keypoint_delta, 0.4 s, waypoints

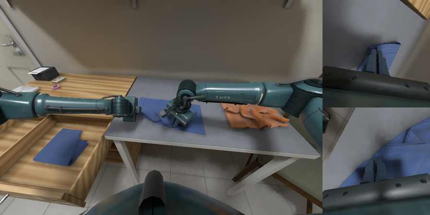R 63 420 357, -12 98 13, -70 -18 69, 6. L -131 413 446, 8 71 70, 8 -70 71, 3. Base. Head -3 41. Camera 611, 0 66 75, 100 0 0

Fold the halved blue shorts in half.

R499501502503500497496498503 L500499500500505496500499502 B500500500
